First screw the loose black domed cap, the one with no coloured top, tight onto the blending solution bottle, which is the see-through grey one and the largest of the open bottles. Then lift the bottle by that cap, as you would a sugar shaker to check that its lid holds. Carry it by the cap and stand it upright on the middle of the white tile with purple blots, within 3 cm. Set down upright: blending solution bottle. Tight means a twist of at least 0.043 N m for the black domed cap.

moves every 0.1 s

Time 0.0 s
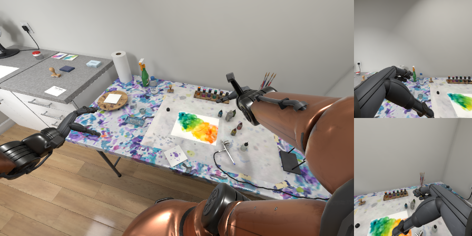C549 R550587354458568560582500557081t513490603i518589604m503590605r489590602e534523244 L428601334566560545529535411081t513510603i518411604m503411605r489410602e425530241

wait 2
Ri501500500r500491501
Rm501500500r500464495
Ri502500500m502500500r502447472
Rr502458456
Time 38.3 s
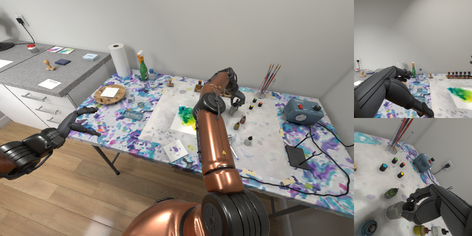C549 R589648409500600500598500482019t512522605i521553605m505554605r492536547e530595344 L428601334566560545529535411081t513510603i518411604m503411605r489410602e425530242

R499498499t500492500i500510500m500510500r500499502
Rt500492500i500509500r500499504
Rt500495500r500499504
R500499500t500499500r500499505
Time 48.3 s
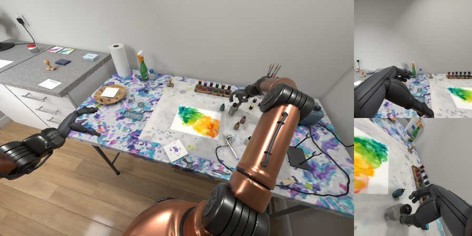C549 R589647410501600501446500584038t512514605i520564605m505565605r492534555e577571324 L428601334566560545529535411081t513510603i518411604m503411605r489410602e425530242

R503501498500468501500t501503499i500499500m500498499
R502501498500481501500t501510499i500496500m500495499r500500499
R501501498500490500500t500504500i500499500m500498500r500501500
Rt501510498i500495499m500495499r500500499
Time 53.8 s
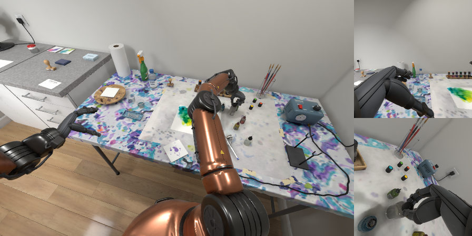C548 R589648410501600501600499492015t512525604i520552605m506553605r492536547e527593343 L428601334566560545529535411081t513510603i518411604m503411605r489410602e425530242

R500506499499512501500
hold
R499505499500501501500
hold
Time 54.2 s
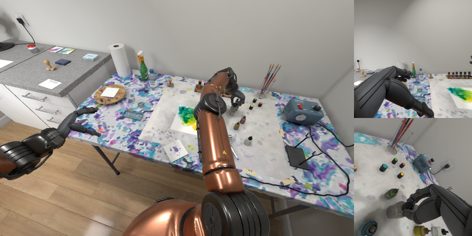C548 R589648410501600500598499482015t513525604i520552605m506553605r492536547e531595344 L428601334566560545529535411081t513510603i518411604m503411605r489410602e425530242

R499506500
hold
hold
Rt505527489m498484493
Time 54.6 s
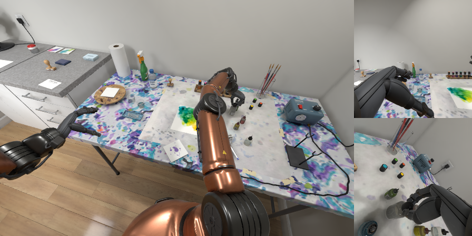C548 R589648410501600500598499482015t513525604i520552605m506553605r492536547e531596344 L428601334566560545529535411081t513510603i518411604m503411605r489410602e425530242

hold
hold
R499507500500503501500
R499507500500505501500i499488495m500485493
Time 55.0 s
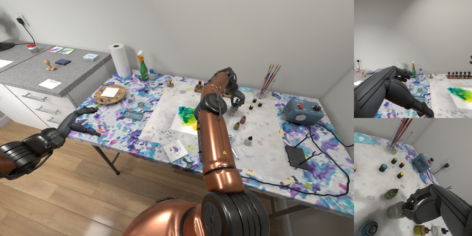C548 R589649410501600500598499480014t513525604i519552605m504552605r492536547e532596344 L428601334566560545529535411081t513510603i518411604m503411605r489410602e425530242

R499507500500507501500
R499507500500508501500
R499507500500508501500
R500507500500508501500t506527488i497490496
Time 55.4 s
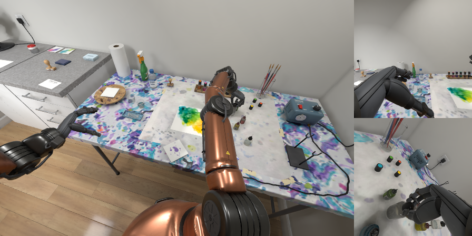C548 R589649410501600501595499470014t512525604i521550604m504552605r492536547e538598344 L428601334566560545529535411081t513510603i518411604m503411605r489410602e425530242

hold
hold
hold
R500499500
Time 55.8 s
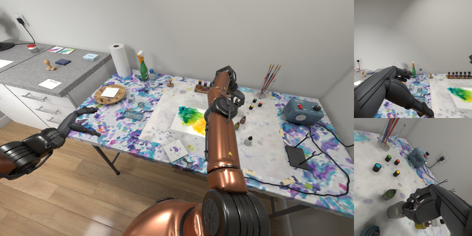C548 R589649410501600500595499467014t514526604i520552605m503552605r492536547e543600344 L428601334566560545529535411081t513510603i518411604m503411605r489410602e425530242

R499496500t504524491m501488495
R500492500t502521493i498489497
R499485500t498513496i499492498m501492497
R500478500500495500500t498512497i499492498m501493497
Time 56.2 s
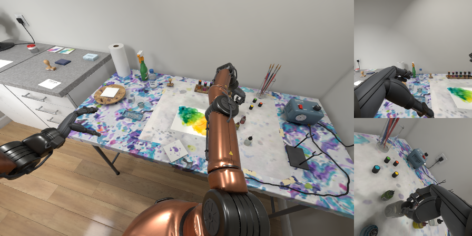C549 R589644410500600500595500468014t516526604i521553605m504552606r492536547e543598343 L428601334566560545529535411081t513510603i518411604m503411605r489410602e425530242

R500473499500490500500t498512497
R499468499500486500500t498512496i498493498
R499468499500484500500i498494498
R500474499500486500500
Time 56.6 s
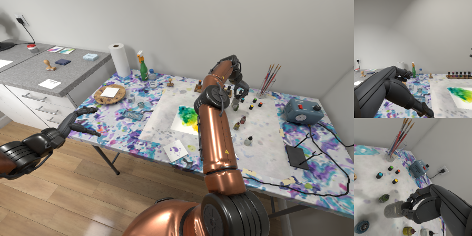C549 R589631410500600500599500488015t514524605i520552605m505552606r492536547e531586342 L428601334566560545529535411081t513510603i518411604m503411605r489410602e425530242

R500480500500489500500i499495498
R500487500500493500500
R500493500500496500500
hold
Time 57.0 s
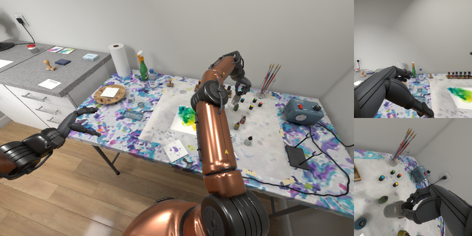C549 R589627410500600500600500498015t514525604i520553605m505552606r492536547e528580341 L428601334566560545529535411081t513510603i518411604m503411605r489410602e425530242

R500499500
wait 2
R493499495500499500500t500514495i499494498
R484500489499497499500t500515495i499493498m500492496
R474500481499496499500e459487489
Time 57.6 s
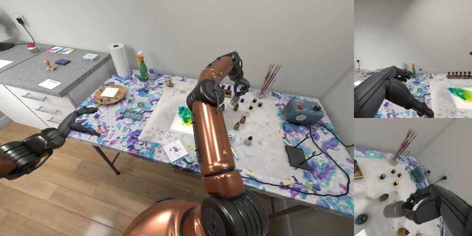C549 R586627408500600500600500500015t514525604i520553605m505552606r492536547e522578339 L428601334566560545529535411081t513510603i518411604m503411605r489410602e425530241

R468501476499494500500e453484484
R463501472499493500500t500516495m499490496
R459501469499493499500
R458501468499492499500i498492498
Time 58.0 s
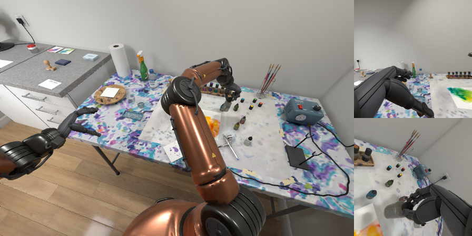C549 R570627396501600499600499509014t513525604i520552605m504552606r492536547e502570330 L428601334566560545529535411081t513510603i518411604m503411605r489410602e425530242

R458501468498492499500
R458501468498493500500
R458501468499493500500e464490463
R458501468499492499500
